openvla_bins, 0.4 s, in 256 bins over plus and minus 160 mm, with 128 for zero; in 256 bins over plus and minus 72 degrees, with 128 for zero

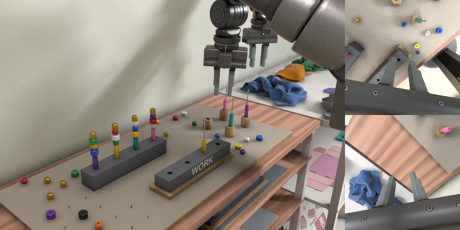R 299 -182 1284, 0 92 38, -97 9 -22, 30. L 139 -66 1006, -2 92 40, 98 9 -18, 24. Base. Camera 521, 0 -92 -39

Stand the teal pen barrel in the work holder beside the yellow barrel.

128 128 128 128 128 128 69 157 123 180 129 128 129 57 128 128 128
